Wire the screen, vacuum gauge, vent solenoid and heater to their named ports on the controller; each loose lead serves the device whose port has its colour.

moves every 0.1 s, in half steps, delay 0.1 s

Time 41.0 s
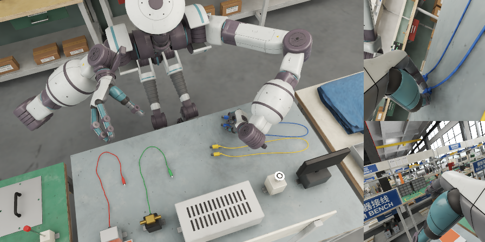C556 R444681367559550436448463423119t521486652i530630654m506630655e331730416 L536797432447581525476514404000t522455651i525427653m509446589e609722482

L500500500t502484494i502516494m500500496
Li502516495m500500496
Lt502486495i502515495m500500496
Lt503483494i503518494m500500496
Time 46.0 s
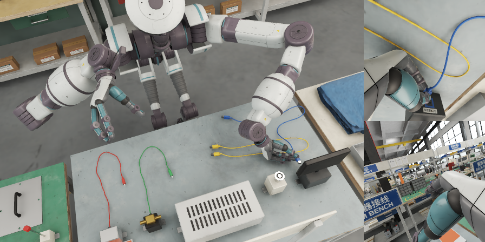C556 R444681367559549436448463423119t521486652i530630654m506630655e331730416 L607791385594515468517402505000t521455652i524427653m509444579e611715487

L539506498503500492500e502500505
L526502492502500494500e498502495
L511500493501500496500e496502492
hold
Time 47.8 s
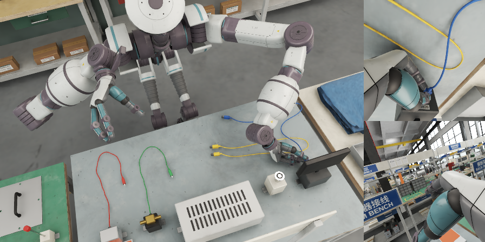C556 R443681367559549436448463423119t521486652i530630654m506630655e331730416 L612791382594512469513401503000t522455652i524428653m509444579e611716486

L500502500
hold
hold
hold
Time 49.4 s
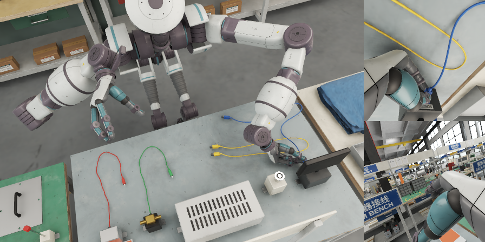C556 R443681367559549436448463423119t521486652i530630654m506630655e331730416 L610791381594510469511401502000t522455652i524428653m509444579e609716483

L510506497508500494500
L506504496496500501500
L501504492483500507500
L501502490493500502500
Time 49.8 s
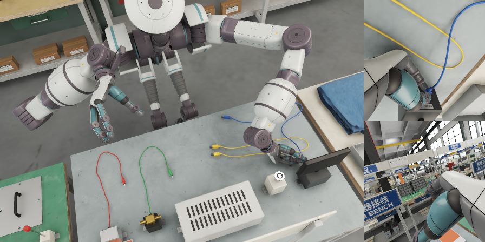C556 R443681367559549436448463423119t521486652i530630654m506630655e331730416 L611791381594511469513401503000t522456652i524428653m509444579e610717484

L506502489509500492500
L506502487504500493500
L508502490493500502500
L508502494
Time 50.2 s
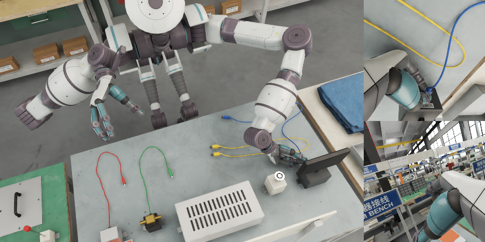C556 R443681367559549436448463423119t521486652i530630654m506630655e331730416 L611791379595510470511401501000t523456652i524428653m509444579e609717483

L506502494496502501500
hold
hold
hold
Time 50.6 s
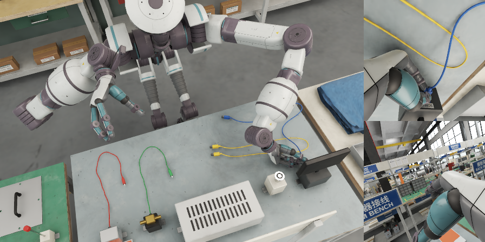C556 R443681368559549436448463423119t521486652i530630654m506630655e331730416 L611791380594511469513401503000t522456652i524428653m509444579e609717483

L511502487
L518502479e494496492
L519502475t503469486
L520502471496500499500
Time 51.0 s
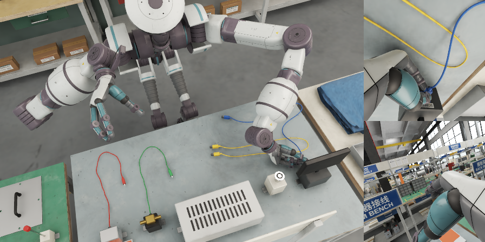C556 R443681368559549436448463423119t521486652i530630654m506630655e331730416 L611791379594512469513401502000t523455652i524428653m509444579e609717482

L523502470
L522502472
L522502474
hold
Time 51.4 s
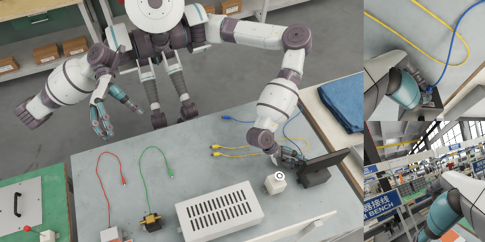C556 R443681368559549436448463423119t521486652i530630654m506630655e331730416 L612791378594512469514401503000t524454651i524428653m509444579e608717482

hold
L520500479
L516502484
L511502491
L508502496
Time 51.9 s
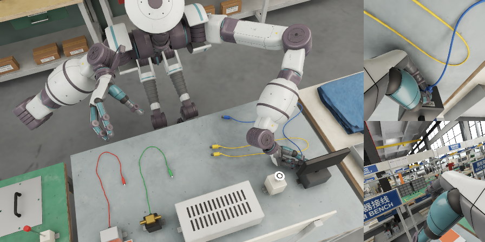C556 R443681368559549436448463423119t521486652i530630654m506630655e331730416 L612791378594512469514401503000t525454651i524427653m509444579e609717482

L504502499
L503502499
hold
hold
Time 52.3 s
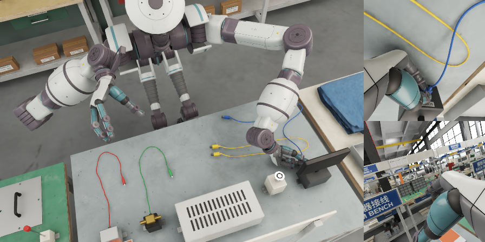C556 R443681367559549436448463423119t521486652i530630654m506630655e331730416 L612791378594512469514401504000t524454651i524427654m509444579e609717483

L501502503
L500502506
hold
hold
hold
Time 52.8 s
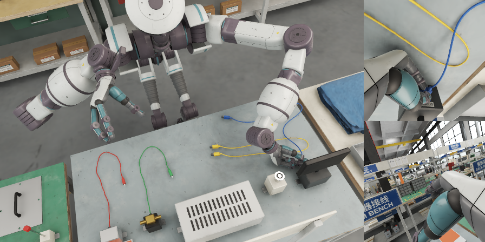C556 R443681367559550436448463423119t521486652i530630654m506630655e331730416 L612791378594512469514401504000t523454651i524427654m509444579e609717483

Lt502485494i503516494
L498500506t501500500i500501500
L484492516t500501500i500499500
L465482528500502500500e502482511
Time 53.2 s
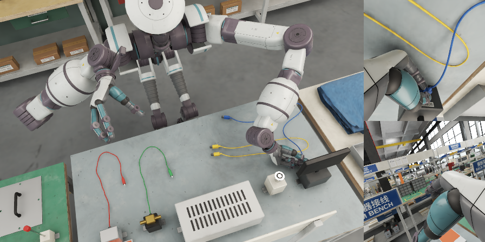C556 R444681367559550437448463423119t521486652i530630654m506630655e331730416 L611791379594512469513401504001t522456652i524425654m509444579e610717484

L446462541496516511500
L437448548495532526500t500503500m500500502
L433446549495540534500t499504501i499499500m500501506
L430452544498542537500t499505502i499498501m500504507e542510607
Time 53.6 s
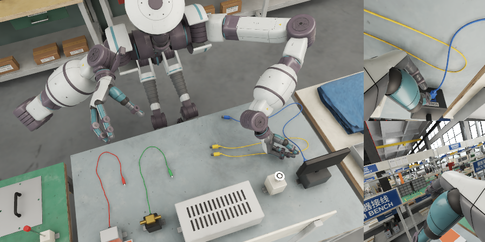C556 R443681367559549437448463423119t521486652i530630654m506630655e331730416 L597782388584524451529404503002t522457651i524426654m509445581e616713500

L427462534502544539500m500500506e535528594
L423468527504544539500m500500504e526524579
L423474522506544538500i500499500m500500503e517514561
L420478519509544537500m500500503e510504544
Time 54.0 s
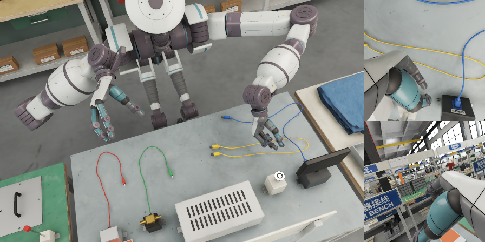C556 R444681367559549437448463423119t521486652i530630654m506630655e331730416 L580776394555545430553416488006t522461653i524423655m509446587e622717517

L419484515512544538500m500500503
L419488508517544537500m500500503
L420496505519544536500m500500503
L419502502522544535500m500499503
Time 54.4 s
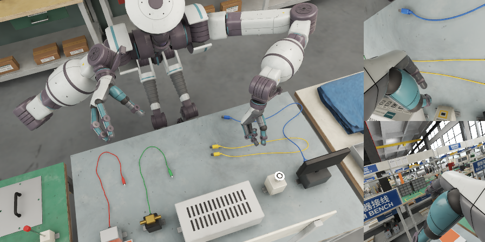C556 R443681367559549436448463423119t521486652i530630654m506630655e331730416 L561774396517563424564434460006t522461653i524423655m509446591e623719518

L422506499523544533500e490510450
L424508495526544530500e484504435
L426512494528544529500
L429518491531544527500
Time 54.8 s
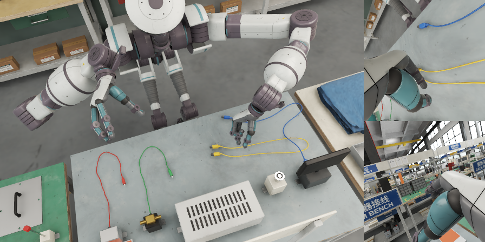C556 R443681367559550436448463423119t521486652i530630654m506630655e331731416 L543776397480576438559459430007t522461653i524423655m509445593e620720505

L437520487532544524500
L441526488533544520500e456520392
Re497498503 L446530486534544518500e447516389
L453532484537542515500
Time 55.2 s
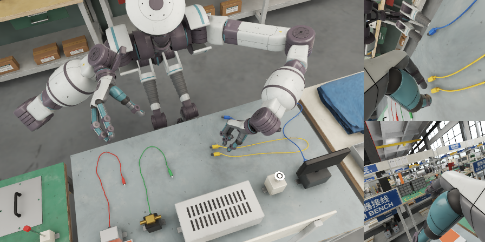C556 R444681367559549436448463423119t521486652i530630654m506630655e331730416 L527782395450582474533490406007t522461653i524423655m509445593e611725484

L463534485539542511500
L472542488536540506500
L485536489524530504500
L494526494515516501500e465512459
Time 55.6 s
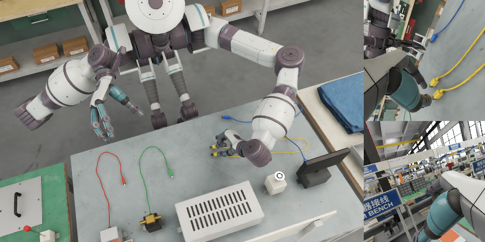C556 R443681367559550436448463423119t521486652i530630654m506630655e331730416 L522789395443582504509512401007t522461653i524423655m509445593e597732463

L498514499
hold
hold
hold
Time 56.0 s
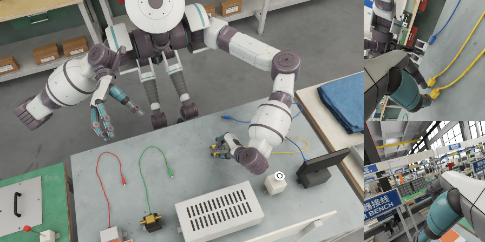C556 R443681367559549436448463423119t521486652i530630654m506630655e331730416 L522791395443582507507514401007t522461653i524423655m509445593e595732461

hold
hold
L503502499499502502500t500504500i500497500
L506504496
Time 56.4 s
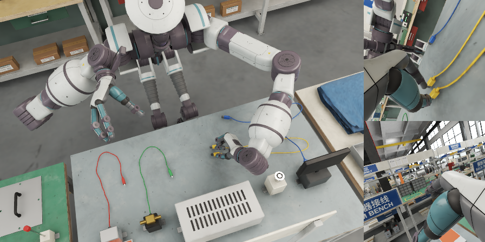C556 R443681367559549436448463423119t521486652i530630654m506630655e331730416 L522791395443582508507514401007t522461653i524422655m509445593e595732461

L506506494501502503500
L503508497
L501510498500502500500
L500512500
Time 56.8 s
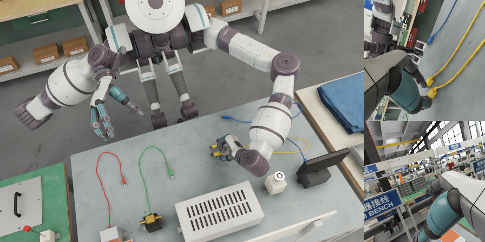C556 R444681367559550436448463423119t521486652i530630654m506630655e331730416 L523793394442581509505514401012t521465653i524420655m509445593e595734460

L500512500
L500510500
L500510500
L500510500
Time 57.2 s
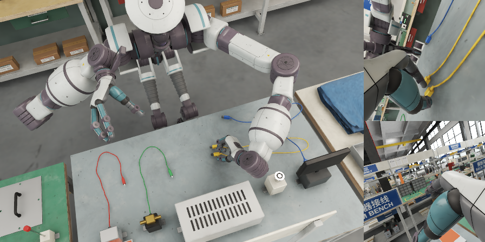C556 R444681367559550436448463423119t521486652i530630654m506630655e331730416 L523795394442581509505514401012t521465653i524420655m509445593e594735460

L500510500
L500510500
L500512500
L500500500
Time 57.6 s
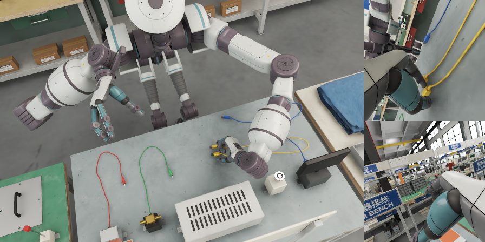C556 R443681367559549436448463423119t521486652i530630654m506630655e331730416 L523797394442581508505514401011t519464653i524420655m509445593e595736460

hold
hold
hold
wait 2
Lt501497500i500502500
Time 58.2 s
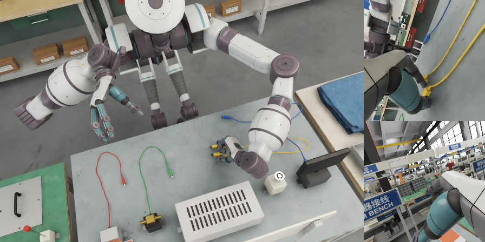C556 R443681367559550436448463423119t521486652i530630654m506630655e331730416 L523796394442581509505514401010t521463653i524421655m509445593e595736460

L502502501
Lt501488497i501511497m500501497
Lt502479494i503520494m500501496
L500502500t502478493i503521493
Lt501485495i502514495m500500496
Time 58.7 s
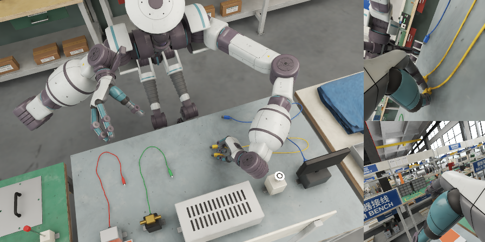C556 R444681367559550436448463423119t521486652i530630654m506630655e331730416 L523797394442581509505514401000t521456652i524427653m509446590e595737460

Lt501491497i501508497m500500496
Lt501493498i501506498m500500496
Lt501491498i501508498m500500496
L497500501t503481493i503519493m500500496
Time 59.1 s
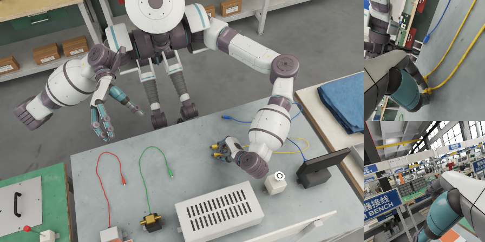C556 R443681367559550436448463423119t521486652i530630654m506630655e331730416 L523797394442581509505514401000t521456652i524427654m509446584e595737460

Lt504472488i505528487m500500496
L498502499t504471488i505529487m500500497
Lt504470487i505531486m500499497
hold
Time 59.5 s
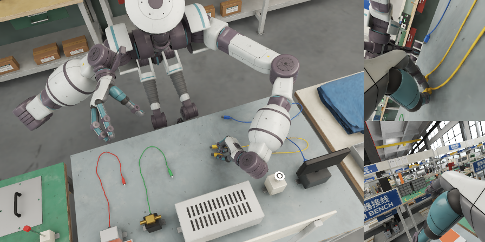C556 R443681367559549436448463423119t521486652i530630654m506630655e331730416 L523796394442581509505514401000t521454651i527427654m509446580e594737460

Lt505470487m500499498
Lm500499499
hold
L500496500
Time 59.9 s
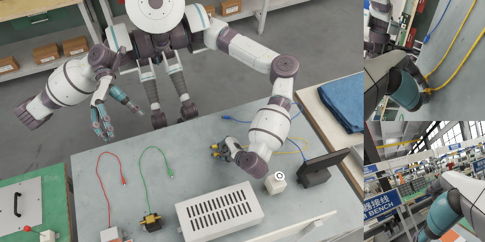C556 R443681367559549436448463423119t521486652i530630654m506630655e331730416 L523797394442581509505514401000t520455651i526428654m509444579e595737460

L500480500
L495458496497496501500
L470444481485482499500t507469487e511468512
L445440464474468495500e514456520
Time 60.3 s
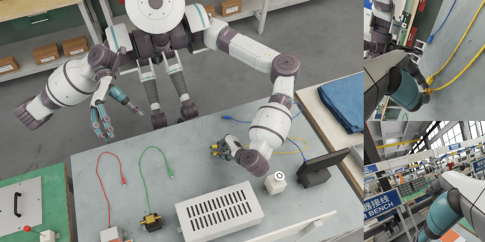C556 R444681367559550437448463423119t521486652i530630654m506630655e331730416 L519788391443582498514507401000t520455652i526428654m509444579e596733461

L438444452467460493500e518472523
L447454444463458492500e516488520
L463468441463456490500
L479472438464454488500
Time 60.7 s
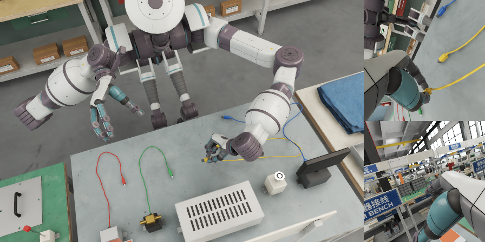C556 R444681367559549436448463423119t521486652i530630654m506630655e331730416 L509779377456581461543481412000t521454652i526428654m509444579e598728465

L495480441467454485500t508469486
L507486443469456481500e507454517
L518492447470456477500e503448516
L529496451470456475500e501448515
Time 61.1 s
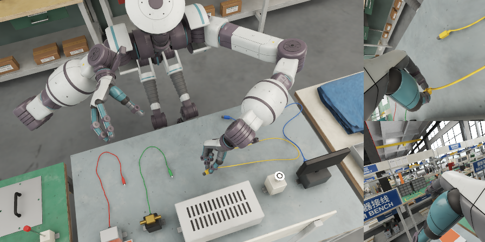C556 R443681367559549436448463423119t521486652i530630654m506630655e331730416 L513776364485574434563456436000t521455652i526428654m509444579e600719468

L541502459473456474500e497444514
L549508468476456471500
L556510477479456468500
L563514483482456466500
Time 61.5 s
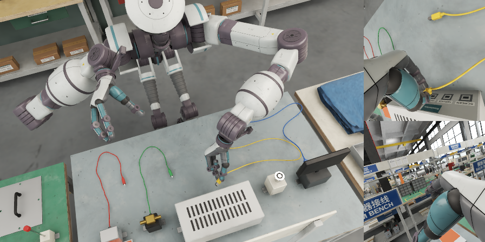C556 R444681367559550436448463423119t521486652i530630654m506630655e331730416 L523776357518563424567436462000t522455652i526428654m509444579e598708470

L566518493484454465500
L566522504487454464500e471456486
L570524511489454463500t509470487i504531485e469468479
L569530519494454462500e476504471
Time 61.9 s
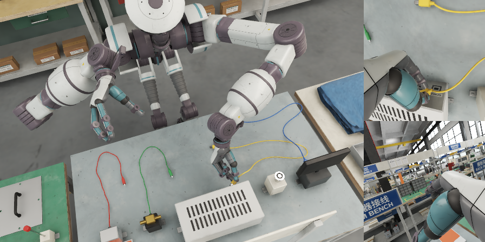C556 R443681368559549436448463423119t521486652i530630654m506630655e331730416 L540780359560545433554416492000t519454651i526427654m509444579e593700468

L564534528496454461500e471516461
L558538535498454461500
L547534543503454461500
L534534548504456463500
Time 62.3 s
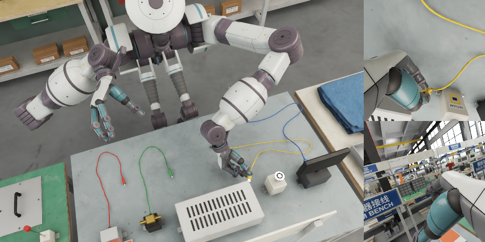C556 R444681367559550436448463423119t521486652i530630654m506630655e331730416 L552787367584527454533406504000t521454652i525427654m509444579e586702460

L523526527505468474500
L514518503503482486500
L508510494
L503504497501498498500t509470487
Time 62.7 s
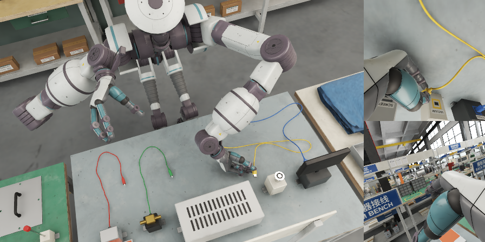C556 R444681367559550436448463423119t521486652i530630654m506630655e331730416 L555790370593517468520402507000t522454652i525427654m509444579e580704453

hold
hold
hold
hold
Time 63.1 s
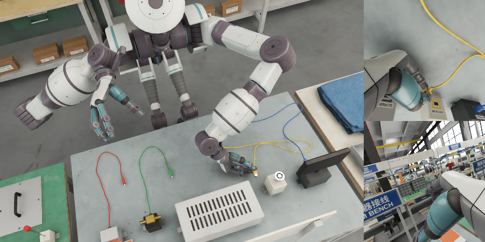C556 R443681367559549436448463423119t521486652i530630654m506630655e331730416 L555790370593517468520402507000t524455652i525427654m509444579e580704453

L509500503
L521502505501498498500e518512510
L536502506501498496500e530526517
L544504507501498496500e530522519
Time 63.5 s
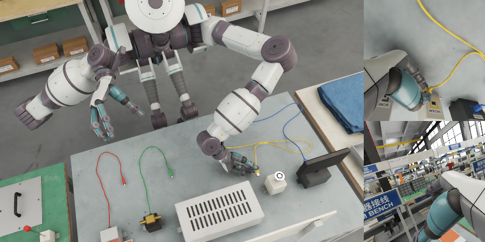C556 R443681367559549436448463423119t521486652i530630654m506630655e331730416 L560790371594516469519402506000t525455652i525427654m509444579e584707455

L549504504500496494500e522512516
L546502501500496494500e513506511
L535504495500494494500
L522502491500496494500
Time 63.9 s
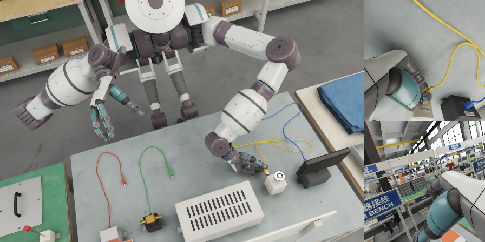C556 R444681367559550436448463423119t521486652i530630654m506630655e331730416 L569791372595512472515401507000t525455652i525427654m509444579e587709458

L509500492501498496500
Lt505470487
hold
hold
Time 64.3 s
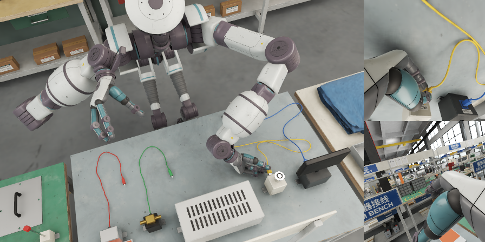C556 R443681367559549436448463423119t521486652i530630654m506630655e331730416 L571791371596511473513401506000t524455652i525427654m509444579e586709457

hold
L501502496503500499500
L502502494503502497500
L502502494503502497500
L502502494
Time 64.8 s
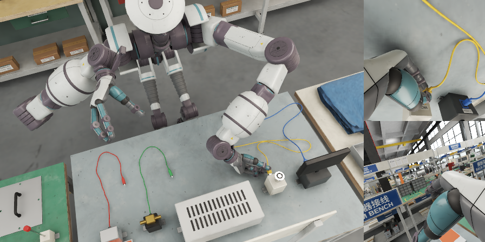C556 R443681367559549436448463423119t521486652i530630654m506630655e331730416 L571791370596510472512401504000t524455652i525427654m509444579e586709456

L504502495
L502502494
L502502494
L500502500
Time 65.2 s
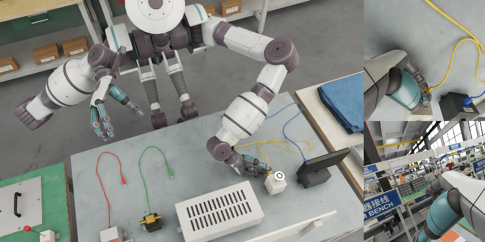C556 R443681367559549436448463423119t521486652i530630654m506630655e331730416 L571791369596511473512401504000t524455652i525427654m509444579e585709456

hold
hold
hold
Lt504470487
hold
